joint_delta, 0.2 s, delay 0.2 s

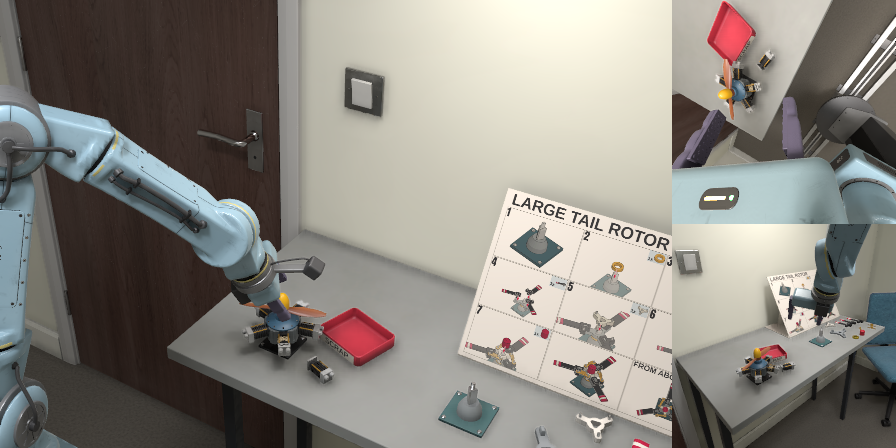R joints -11 10 -48 126 19 25 172, 431 -233 231, 38 -24 -89, -78 -60 -18, 72. Torso joints 510. Camera -462 -842 1092, 73 42 -54, 51 -86 2

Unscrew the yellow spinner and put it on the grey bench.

R406627446451704569385500
